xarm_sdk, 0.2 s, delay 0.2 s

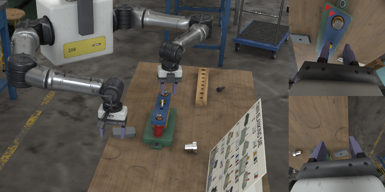R 616 -155 130, 0 0 -100, -66 -75 0, 64. L 495 176 159, -2 1 -100, 48 88 0, 38. Base. Camera 1745 -788 1003, -72 49 -49, 55 84 3
right.set_servo_cartesian([615.5, -155.3, 130.2, -179.8, -0.1, -41.7])
right.set_gripper_position(578)
left.set_servo_cartesian([494.8, 176.5, 158.9, -179.8, -1.4, 151.2])
left.set_gripper_position(342)
base.move(0.0, 0.0, 0.0)

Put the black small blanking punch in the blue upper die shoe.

right.set_servo_cartesian([614.5, -154.7, 129.2, -179.9, -0.1, -41.7])
left.set_servo_cartesian([469.7, 275.2, 149.7, -179.9, -11.3, 140.6])
